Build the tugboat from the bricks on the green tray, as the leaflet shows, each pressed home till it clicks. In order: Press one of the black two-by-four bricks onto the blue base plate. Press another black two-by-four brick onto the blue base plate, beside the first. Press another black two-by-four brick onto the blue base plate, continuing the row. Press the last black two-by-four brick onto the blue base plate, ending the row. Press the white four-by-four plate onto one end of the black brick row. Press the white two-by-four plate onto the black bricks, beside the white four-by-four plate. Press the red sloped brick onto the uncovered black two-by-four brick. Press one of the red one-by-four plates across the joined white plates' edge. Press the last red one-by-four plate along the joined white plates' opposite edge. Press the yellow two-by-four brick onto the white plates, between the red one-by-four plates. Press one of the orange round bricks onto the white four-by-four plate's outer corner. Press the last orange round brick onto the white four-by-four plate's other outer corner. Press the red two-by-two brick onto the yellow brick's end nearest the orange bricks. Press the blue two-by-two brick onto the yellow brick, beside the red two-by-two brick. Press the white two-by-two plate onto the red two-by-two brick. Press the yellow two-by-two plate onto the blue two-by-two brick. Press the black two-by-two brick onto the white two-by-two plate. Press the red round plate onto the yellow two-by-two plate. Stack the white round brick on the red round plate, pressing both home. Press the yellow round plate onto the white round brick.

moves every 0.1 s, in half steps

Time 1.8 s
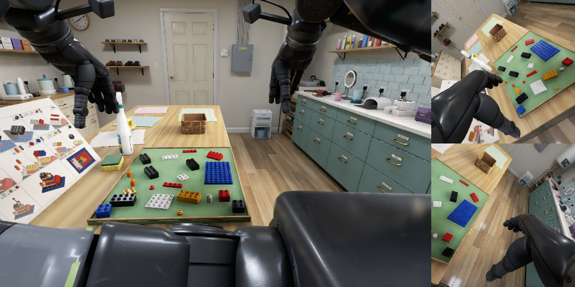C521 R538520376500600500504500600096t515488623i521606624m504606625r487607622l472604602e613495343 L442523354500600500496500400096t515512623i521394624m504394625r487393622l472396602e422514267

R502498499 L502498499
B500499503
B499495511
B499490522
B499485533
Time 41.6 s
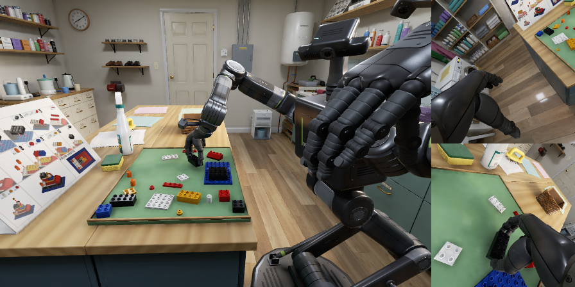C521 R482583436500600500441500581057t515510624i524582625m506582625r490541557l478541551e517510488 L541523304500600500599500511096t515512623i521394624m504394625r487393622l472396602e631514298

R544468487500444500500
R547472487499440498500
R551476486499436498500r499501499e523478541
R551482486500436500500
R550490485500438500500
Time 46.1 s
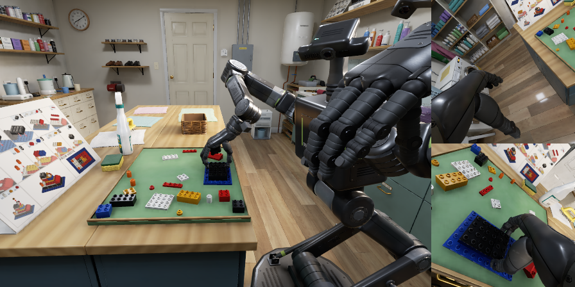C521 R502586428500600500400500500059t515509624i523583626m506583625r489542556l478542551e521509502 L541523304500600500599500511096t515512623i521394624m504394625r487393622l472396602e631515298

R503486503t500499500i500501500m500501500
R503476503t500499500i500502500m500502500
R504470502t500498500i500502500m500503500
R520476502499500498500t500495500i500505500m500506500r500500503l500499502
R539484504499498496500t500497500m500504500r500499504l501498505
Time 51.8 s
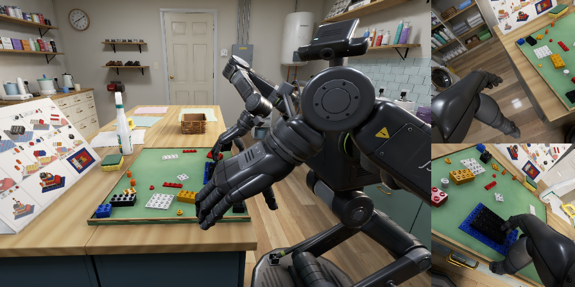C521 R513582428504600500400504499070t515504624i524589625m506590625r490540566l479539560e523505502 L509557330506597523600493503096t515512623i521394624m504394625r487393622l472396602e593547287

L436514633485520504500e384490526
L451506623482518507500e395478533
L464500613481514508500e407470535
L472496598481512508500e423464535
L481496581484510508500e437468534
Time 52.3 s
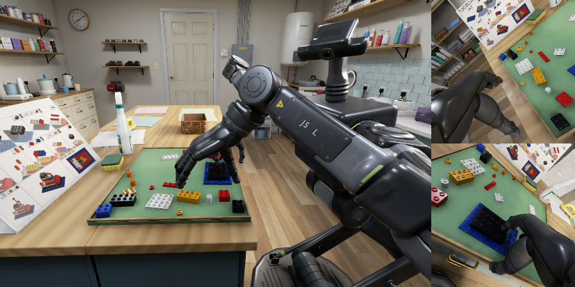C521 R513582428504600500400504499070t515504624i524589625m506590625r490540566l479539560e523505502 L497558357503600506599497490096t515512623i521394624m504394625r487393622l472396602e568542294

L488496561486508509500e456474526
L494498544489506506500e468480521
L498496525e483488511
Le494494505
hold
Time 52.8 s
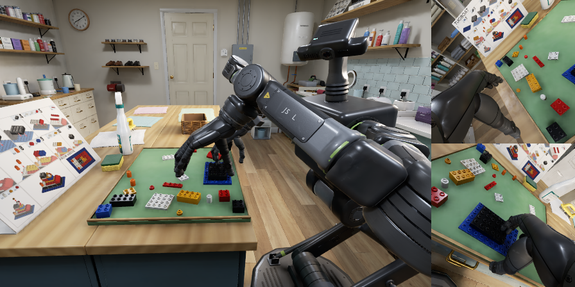C521 R513582428504600500400504499070t515504624i524589625m506590625r490540566l479539560e523505501 L495558364500600500599500487096t515512623i521394624m504394625r487393622l472396602e560537298

L501496502
L501496502
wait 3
L503496503
hold
L504496505
hold
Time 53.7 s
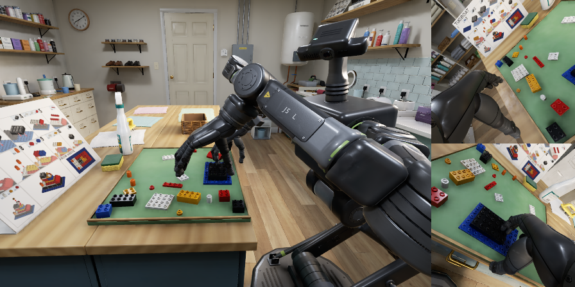C521 R513582428504600500400504499070t515504624i524589625m506590625r490540566l479539560e523505501 L495558364500600501599500487096t515512623i521394624m504394625r487393622l472396602e560537298

hold
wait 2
Li501500500r500511501l500502501
Li502500500m501500500r500542494l502524507
Li502500500m502500500r502563467l506554496
Lr503550448l507560468
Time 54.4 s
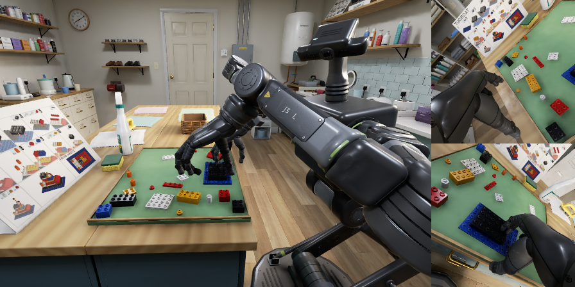C521 R513582428504600500400504499070t515504624i524589625m506590625r490540566l479539560e523505501 L495558364500600501599500487096t515512623i523395624m505394625r489451601l476439605e560537298

Ll505537455
Ll501510466
Ll500500486
Li500502501r500499495l500499494
R501492507 L497496503t500494501i500509501m500506500
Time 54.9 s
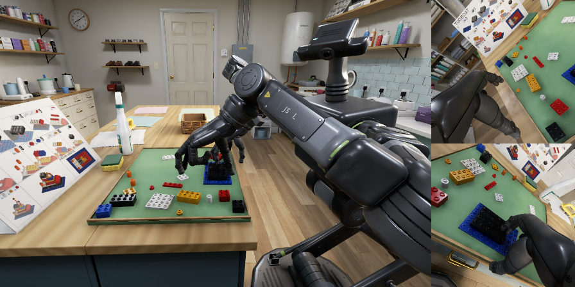C521 R513582428504600500400504499070t515504624i524589625m506590625r490540566l479539560e523505501 L495558364500600501599500487096t515512623i523396625m506394625r490460568l478461561e560537298

R497484513 L487492506t500489501i500514501m500512500
R492476528498498501500 L468494511498498501500t500488501i501512500m500512500
R486474543498496501500 L449500516498494501500i501503500m500511500
R478472565500492500500 L430512522500492500500t500495500i500503500m500505500
R471470581500490500500e551518603 L412522526500490500500i500501500m501500500
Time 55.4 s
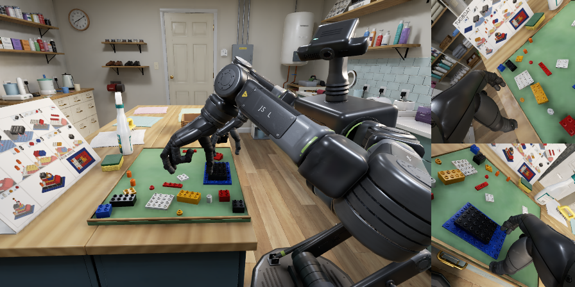C521 R509576438504600500400504496070t515504624i524589625m506590625r490540566l479539560e528505513 L483559367500600501600500491073t515498624i524410626m506410625r490460566l479461560e553537303

R465468596500490500500e566528614 L398532530500490500500t500493501i500505500m500501500r500500498l500500498
R463468606500490500500e576542617 L388538531498490501500t500498500i500499500m500501500r499500500l501500500
R459470614500490500500e581556610 L382542533498488501500t500495500i500501500m500504500r500500499l500500499
R457472614500488500500e582562599 L382546533500488503500t500502500i500499500m501500500r500500501l500500501
R460476608501488502500e575560578 L389546529500488503500t500502500m501500500
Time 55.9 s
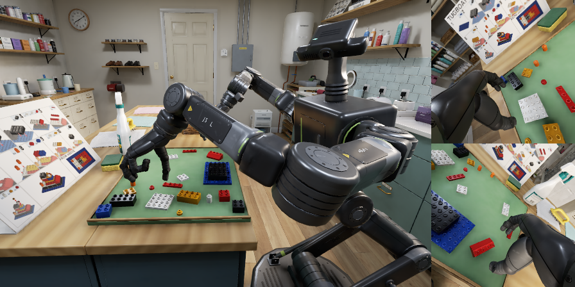C521 R499570465504600500401504486070t515504624i524589625m506590625r490540566l479539560e546516541 L455569374501600500600499500068t515494625i524411626m507411625r490460566l478461559e537539319

R464480600501488502500e565556560 L398546524500490503500m500499500
R471484584501490502500 L414538522500490503500
R476490569500492500500 L432534518500492503500
R482496551 L451528510500494503500
R487500531501496502500 L470522504
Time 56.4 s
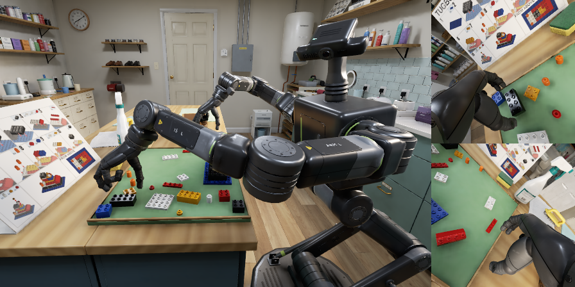C521 R491568483504600500402504480070t515504624i524589625m506590625r490540566l479539560e558528552 L436579378501600500600499507070t515496625i524411626m506411625r490460566l478461560e527543337

R494502515503498500500 L484512500501498502500
hold
hold
L503498500
hold
hold
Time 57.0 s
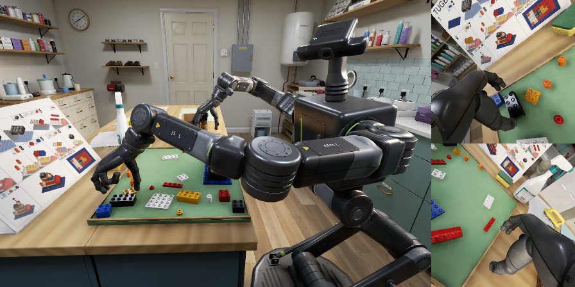C521 R491568484504600501402504479070t515504624i524589625m506590625r490540566l479539560e559529553 L435580379500600500600500507070t515496625i524411626m506411625r490460566l478461560e526544339

hold
R503496495
R505494493 L502496496
hold
hold
L503498497
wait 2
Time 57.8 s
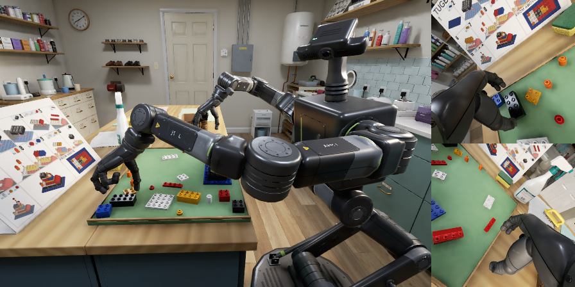C521 R491568484504600501402504479070t515504624i524589625m506590625r490540566l479539560e559529553 L435580378500600500600500507070t515496625i524411626m506411625r490460566l478461560e526544339

L503508497
L504522499
L504532499
L502534499
L502528499
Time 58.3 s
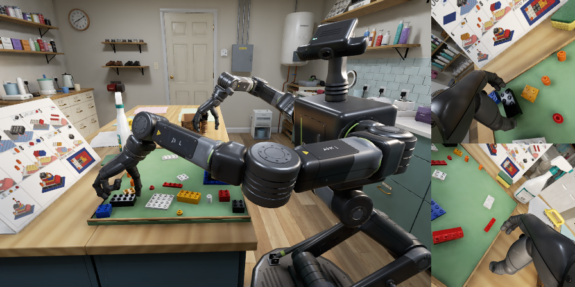C521 R491568484504600501402504479070t515504624i524589625m506590625r490540566l479539560e559529553 L435585378500600500600500507070t515496625i524411626m506411625r490460566l478461560e526547338

L503520497
L503510497e500500497
hold
hold
hold
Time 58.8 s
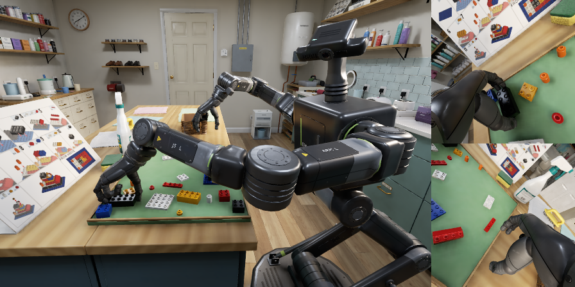C521 R491568484504600501402504479070t515504624i524589625m506590625r490540566l479539560e558529553 L435588378500600500600500507070t515496625i524411626m506411625r490460566l478461560e526547337

hold
Lt500498500i500502500m500503500
Lt500496500i500504500m500505500
Lm500505500
Lt500496500i500504500m500505500
Lt500496500i500504500m500505500
Lt500501500i500504500m499500500
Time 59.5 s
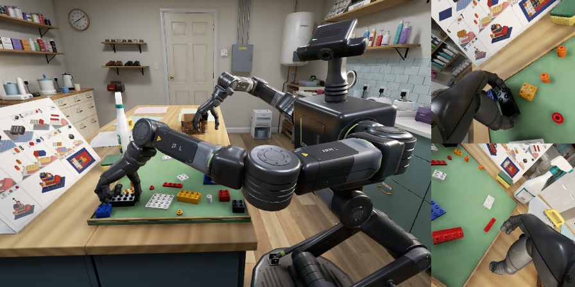C521 R491568484504600501402504479070t515504624i524589625m506590625r490540566l479539560e558529553 L435588378500600500600500507061t515492625i524416626m506417626r490460566l478461560e526547337

Lt500499500i500500499m500501500
Lt500486499i499505500m500506499r500500498l501500498
Lt501473496i499511499m500513497r500500497
Lt502467494i499515498m500516496r500500497l501500497
Li499515498r500500497
Lt502467494i499518498m499519496r500500497l501500497
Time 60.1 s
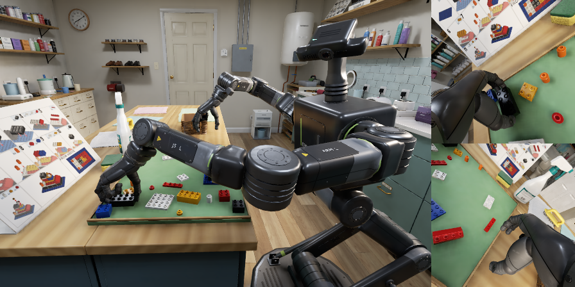C521 R491568484504600501402504479070t515504624i524589625m506590625r490540566l479539560e558529553 L435589378500600500600500507058t515490624i524417625m507417625r490460563l479461557e526547337

Lr500500497
Li499517498r500500497l500500498
Lm500517496r500499497l500500498
hold
L503490500r500499498l500499498
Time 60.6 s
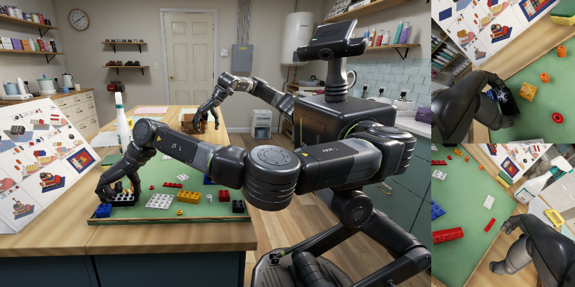C521 R491568484504600501402504479070t515504624i524589625m506590625r490540566l479539560e558529553 L435588378500600500600500507058t515490625i524418625m506418625r490460558l479461553e526547337

L506478501
L515462509
L524448516t503466493r499499499l500499499
L541438531
L558434545500502500500
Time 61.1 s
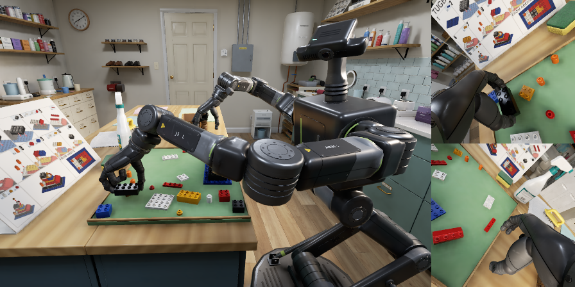C521 R491568484504600501402504479070t515504624i524589625m506590625r490540566l479539560e558529553 L439580382500600500600500507058t515490625i524418625m507418625r490459557l478459551e527543336

L577434561r500498499l500499499
L588440572500504500500e504464499
L598448580500504500500
L604456585
L604468585500504497500
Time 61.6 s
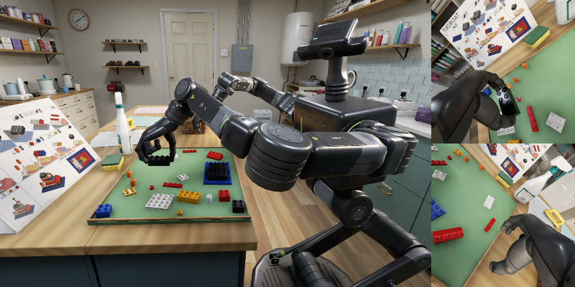C521 R491568484504600501402504479070t515504624i524589625m506590625r490540566l479539560e559529553 L460566400499600500600501505057t516490625i524418625m507418625r490457556l478458551e528536336

L604474585e493474529
L605484587500504500500
L610496589500504500500
L605510587499504498500
L603524584500504497500e486494561
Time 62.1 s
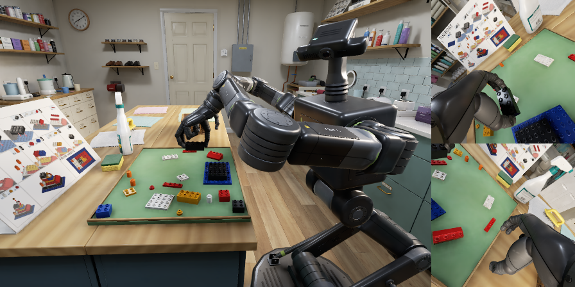C521 R491568484504600501402504479070t515504624i524589625m506590625r490540566l479539560e558529553 L485563422499600500600501502057t516490625i524418625m507418625r490457556l478458551e525532346

L592542574502504499500e492482556
L578558560502504499500e492494550
L556566542e492510540
L534566526e490530529
L517554512
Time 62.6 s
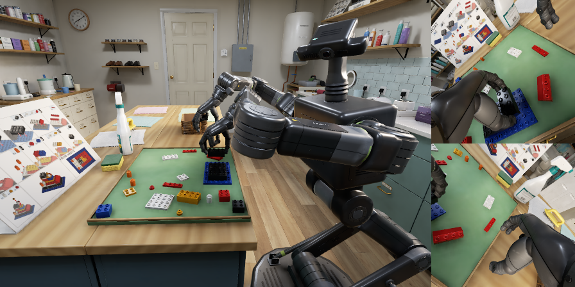C521 R491568484504600501402504479070t515504624i524589625m506590625r490540566l479539560e558528553 L502577437500600500600500499057t516490625i524418625m507418625r490457556l478458551e522532357

L509540505
L506520501
L504508499
hold
L500498497
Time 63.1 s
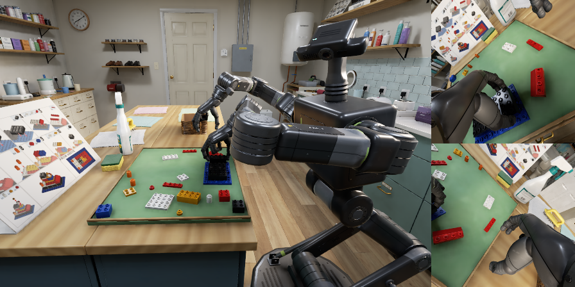C521 R491568484504600501402504479070t515504624i524589625m506590625r490540566l479539560e558529553 L503583438500600500600500499057t516490625i524418625m507418625r490457556l478458551e522536358

hold
hold
hold
L501502494
L498508491500502500500
L500512490
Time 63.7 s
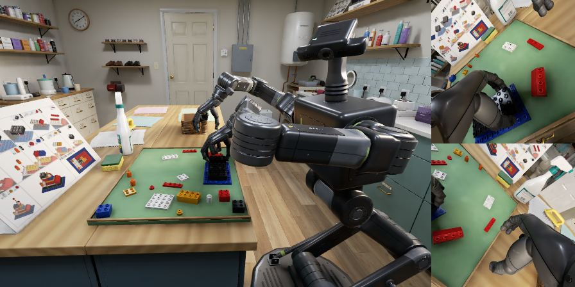C521 R491568484504600501402504479070t515504624i524589625m506590625r490540566l479539560e558529553 L503584437500600500600500499057t516490625i524418625m507418625r490457556l478458551e522536357

L502510493
L500506497
L499502498
L502500496
L506500495
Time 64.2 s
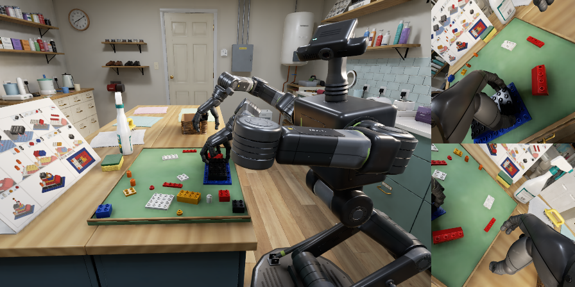C521 R491568484504600501402504479070t515504624i524589625m506590625r490540566l479539560e558529553 L502586436500600500600500498057t516490625i524418625m507418625r490457556l478458551e522538356

L503500495
L499500496
L501500494
L506500495
L506500498
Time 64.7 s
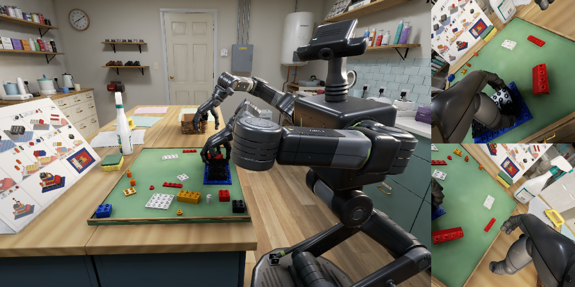C521 R491568484504600501402504479070t515504624i524589625m506590625r490540566l479539560e558529553 L502586436500600500600500498057t516490625i524418625m507418625r490457556l478458551e522538355

L503500500
L501504502
L501508502
hold
hold
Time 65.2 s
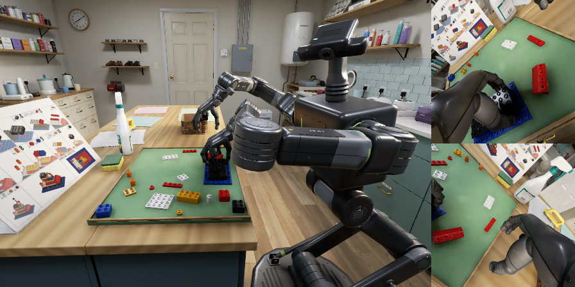C521 R491568484504600501402504479070t515504624i524589625m506590625r490540566l479539560e558529553 L502586436500600500600500499057t516490624i524418625m506418625r490457556l478458551e522538356

L502504499t501474496i499512499m499513497
L502500499t500491500i500504500m500504500
L502492499t500501500i500499500m500499500
L502484499t500501500i500499500m500499500
L503474500t500501500i500498500m500498500
L507468499t500501500i500498500m500498500
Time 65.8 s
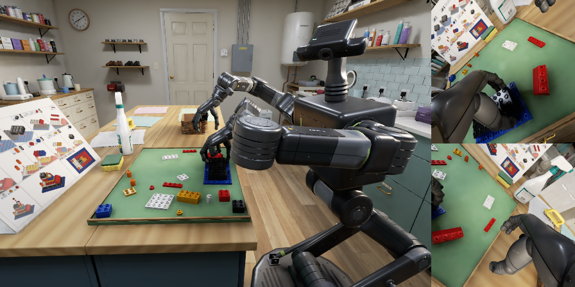C521 R491568484504600501402504479070t515504624i524589625m506590625r490540566l479539560e558529553 L502584436500600500600500499062t515493624i524416625m506416625r490457556l478458551e522537356

R503496497 L523472499500500500500t500505500i500495500m500495500r500501501l500501501e503478503
L541482497500500497500t500504500r500501502l501503503
L553492495499500496500t500502500r500502506l500501504
L553502495499500496500t500499500r500501504l500501503e501486507
L534508498499500496500r500501507l501501505e502478506
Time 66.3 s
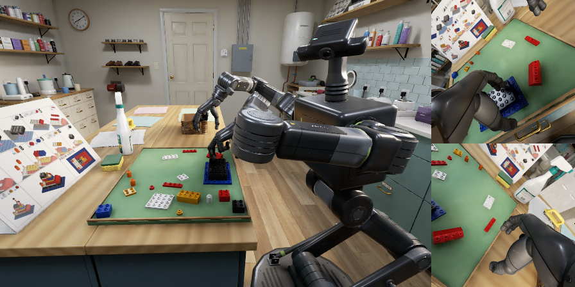C521 R491568484504600501402504479070t515504624i524589625m506590625r490540566l479539560e558528553 L511581436502600500600498499071t515497624i524411625m506411625r490459561l478460554e522533357

L517514499500500497500l501501504e503482503
L503514497502500499500r500501503l501500504e502496499
L502516496504500499500r500500501
L502522493509500498500r500500501
L501528492513500497500
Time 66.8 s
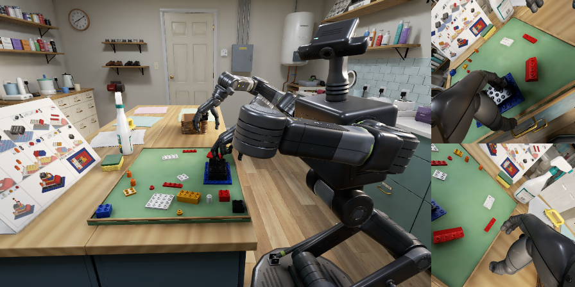C521 R491567484504600501402504479070t515504624i524589625m506590625r490540566l479539560e558528553 L513583436501600503600499499069t515496624i524412625m506412624r490460566l479461559e523532355

L501532489516500494500i500498500m500498501
L501532489515500493500
L502530496496500493500m500497502
L502530506478500492500m500497503
L503528513462500492500i499497501
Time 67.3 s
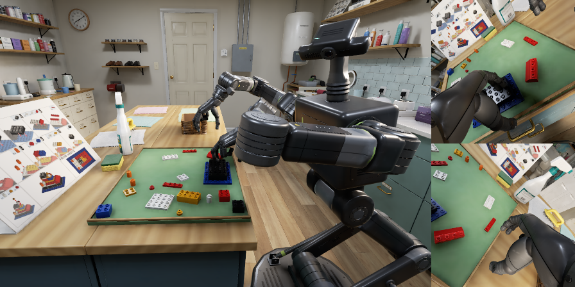C521 R492567484504600501402504479070t515504624i524589625m506590625r490540566l479539560e558528553 L513584435499600506600501499069t515496624i524412625m507412623r490460566l479461560e523533354

L501528514463500489500m500496504
L501528504485500489500i500496501
L499530493511502488500e498522473
L500530487517502489500m502496501
L500530490507502486500i503496500m502496501
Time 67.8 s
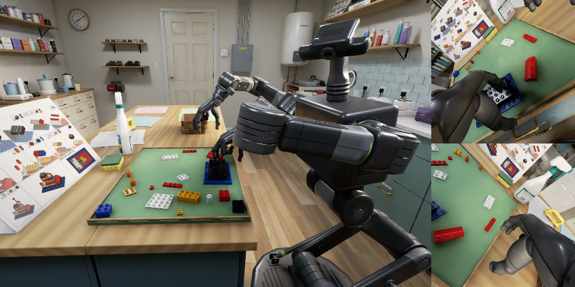C521 R492567484504600501402504479070t515504624i524589625m506590625r490540566l479539560e558528553 L513584436497600500600503499069t515496624i522412626m506412626r490460566l479461560e523531358

hold
hold
Li502496500
L499524498m501496502
L499514498
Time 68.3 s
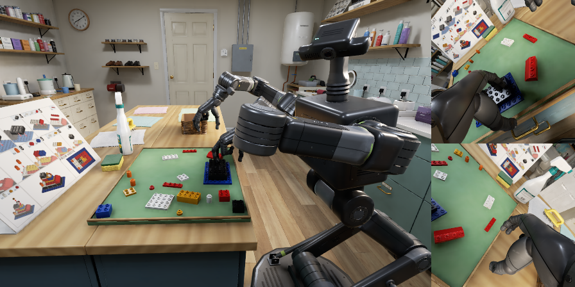C521 R492567484504600501402504479070t515504624i524589625m506590625r490540566l479539560e558528553 L513584436498600500600502499070t515496624i523411626m507411625r490460566l479461560e523531358

L499502498
L499492498i502496499m501496501
L499484498
L499478498m500496500
L502478496i499501500m499501499
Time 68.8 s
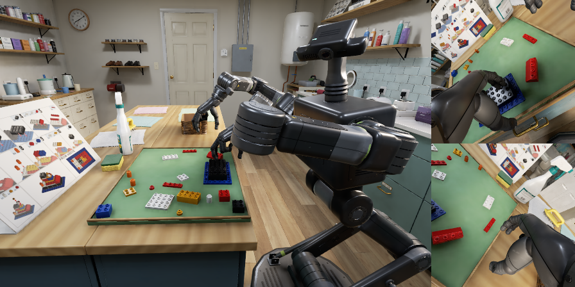C521 R491568484504600501402504479070t515504624i524589625m506590625r490540566l479539560e558528553 L513581436503600499600497499074t515496624i525407625m507407626r490460566l479461560e523530357

Li499503501m499503499
hold
Li499502500
Lm500501500
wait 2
Li500499500m500501500
Lt500504500i498495501m499513497
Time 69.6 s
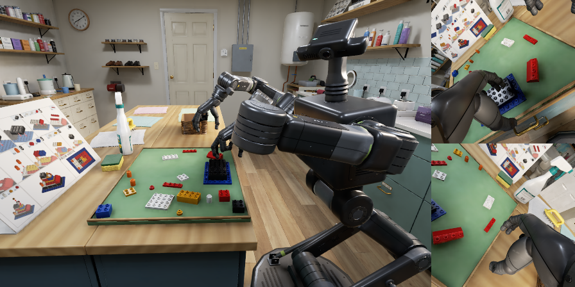C521 R491567484504600501402504479070t515504624i524589625m506590625r490540566l479539560e558528553 L513580436504600500600496499070t515496624i524410625m506411626r490460566l479461560e523529357

Lt500510500i495490500m498535480
Lt500514499i494487499m499541462
L502498499t500512498i494490498m501529459
hold
hold
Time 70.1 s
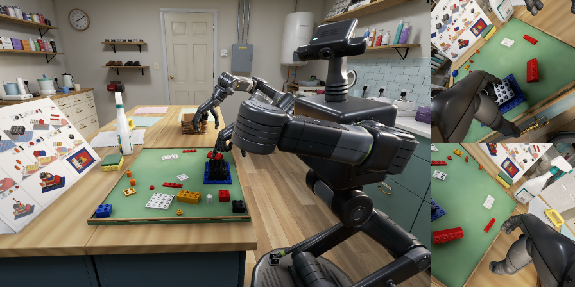C521 R491568484504600501402504479070t515504624i524589625m506590625r490540566l479539560e558528553 L513580436504600500600496499071t515512623i516395624m506457580r490460566l479461560e523529357

Lt500501500m501501494
Lm500499495
hold
L500496497t500491501i500504501
L495490491t500488501i500509501
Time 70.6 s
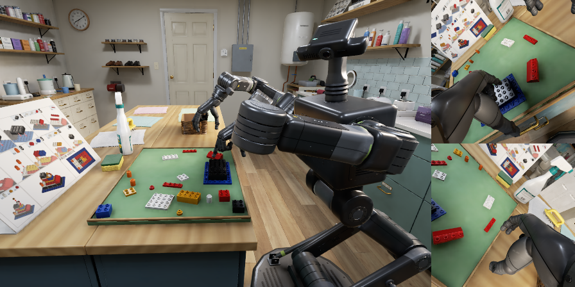C521 R491568484504600501402504479070t515504624i524589625m506590625r490540566l479539560e558528553 L513579435504600500600496499065t515507624i515399625m506456574r490460566l479461560e523529357

L485484482501502502500t500488501i500512501
L471482465t500491499i500510499
L456482450501504502500i500507495
L440484433500504500500t500495494i500505494e517502426
L428486422501506502500t500496500i500503501e523504418
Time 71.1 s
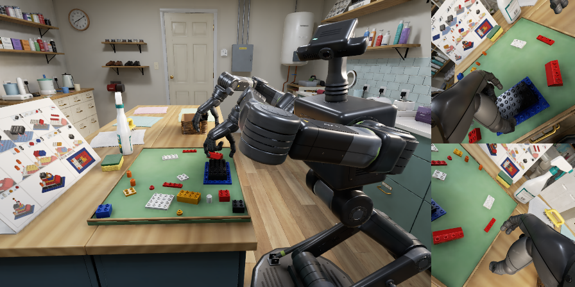C521 R491568484504600501402504479070t515504624i524589625m506590625r490540566l479539560e558528553 L503576424503600500600497496044t515494621i516414621m506456574r490460566l479461560e526529345

L419490411500506503500t500501500i500498501
L412492406500506503500t499499498i500500498
L408498402500506503500t501500497i499499497
L408502402500506503500t499499497i500500497
L408508402500506503500t500500499i500500499e529520445
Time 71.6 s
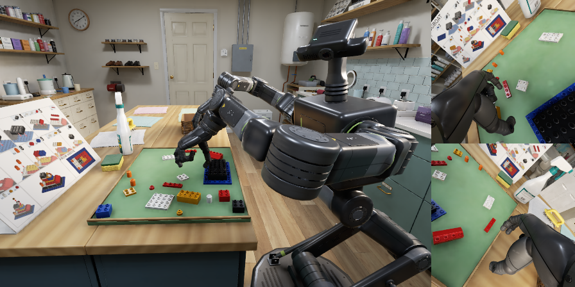C521 R491568484504600501402504479070t515504624i524589625m506590625r490540566l479539560e558529553 L481575401502600500600498490043t515493619i515413620m506456574r490460566l479461560e533534326

L412514406500508503500t499500499
L419520411t499500500
L432526424501506502500t500500499
L446530441t501500500
L461534457500502503500
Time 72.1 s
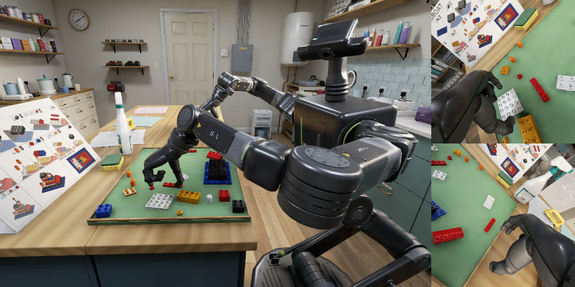C521 R491568484504600501402504479070t515504624i524589625m506590625r490540566l479539560e558529553 L463582382501600500599499486043t515493619i515413620m506456574r490460566l479461560e538540318

L480532475500502503500
L493522488
L499510496
L502502499
hold
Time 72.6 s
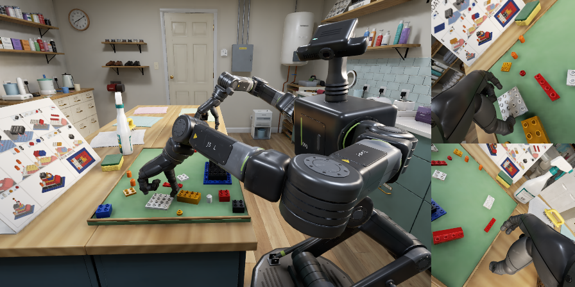C521 R491568484504600501402504479070t515504624i524589625m506590625r490540566l479539560e558529553 L461586380500600500599500485043t516493619i515413620m506456574r490460566l479461560e538543317

hold
L503510500
L503520500
L503528500e502508499
L502524499
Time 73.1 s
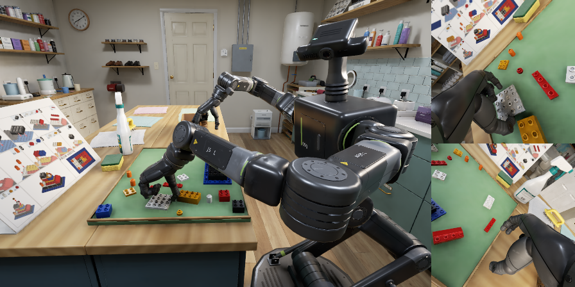C521 R491568484504600501402504479070t515504624i524589625m506590625r490540566l479539560e558528553 L461590380500600500599500485043t516493619i515413620m506456574r490460566l479461560e538544317

L503518497
L503512497
L502508499
L502508499
Lt499500500
hold
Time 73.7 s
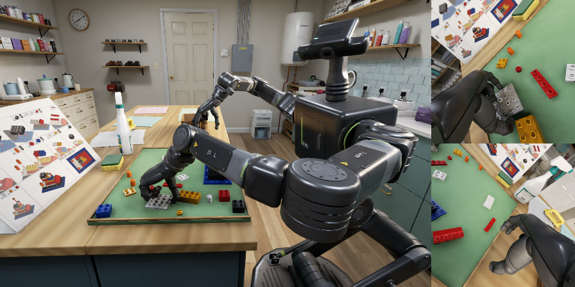C521 R491568484504600501402504479070t515504624i524589625m506590625r490540566l479539560e558528553 L461591380500600500599500485043t515493618i515413619m506456574r490460566l479461560e538545317

hold
Lt500496494i500505493
Lt500495493
Lt500494492i500505492
Lt500498502i500502502
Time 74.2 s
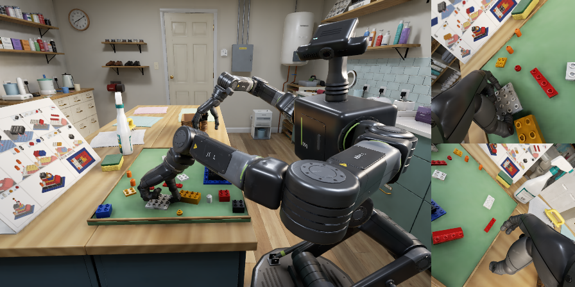C521 R491568484504600501402504479070t515504624i524589625m506590625r490540566l479539560e558528553 L461593380500600500599500485036t515488611i515418611m506456574r490460566l479461560e538545317

Lt500497504i500504504m501500498r500500498l500500499
Lt500497504m501500497r500500497l500500497
Lt501495499i501505498m500500497r500500497
Lm500500497r500500497l501500497
Lt500495498m500500497r500500497
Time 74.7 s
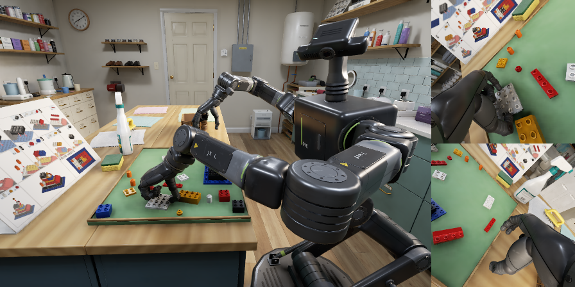C521 R491568484504600501402504479070t515504624i524589625m506590625r490540566l479539560e558528553 L461592380500600500599500485035t515488614i515419614m506456570r490460562l479461556e539545317

Lt500496499m500500497l500499498
hold
L503500500t500495500m500500498r500499499l500499499
L503490500t500494500i500506499m500500498r500499498l500499498
L507474502
L515456509t501493499i501508498m500500497r500499498l500499498
